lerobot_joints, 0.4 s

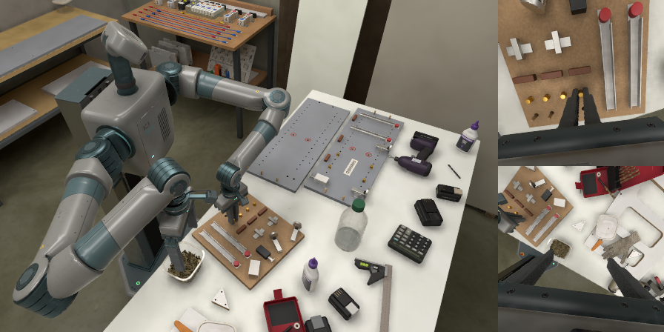R joints 103 71 -71 123 -68 114 -133, 425 -399 1164, 0 0 -100, 18 -98 0, 122. L joints 85 6 -107 113 78 -76 83, 421 -67 836, 0 0 -100, -46 -89 0, 10. Torso joints 715. Base. Camera 750 -828 1971, -23 67 -71, 95 30 -2
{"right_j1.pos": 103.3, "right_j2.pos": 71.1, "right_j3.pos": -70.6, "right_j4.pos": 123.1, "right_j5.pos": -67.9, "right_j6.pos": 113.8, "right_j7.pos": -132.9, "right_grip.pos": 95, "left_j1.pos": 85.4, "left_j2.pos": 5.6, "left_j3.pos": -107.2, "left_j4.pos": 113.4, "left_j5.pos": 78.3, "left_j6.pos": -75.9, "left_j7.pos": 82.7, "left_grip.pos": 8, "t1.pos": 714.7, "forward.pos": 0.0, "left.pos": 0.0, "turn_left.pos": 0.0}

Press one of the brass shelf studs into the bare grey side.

{"right_j1.pos": 103.3, "right_j2.pos": 71.1, "right_j3.pos": -70.6, "right_j4.pos": 123.1, "right_j5.pos": -67.9, "right_j6.pos": 113.8, "right_j7.pos": -132.8, "right_grip.pos": 95, "left_j1.pos": 89.4, "left_j2.pos": 7.6, "left_j3.pos": -103.7, "left_j4.pos": 116.7, "left_j5.pos": 82.9, "left_j6.pos": -78.1, "left_j7.pos": 81.8, "left_grip.pos": 0, "t1.pos": 714.8, "forward.pos": 0.0, "left.pos": 0.0, "turn_left.pos": 0.0}
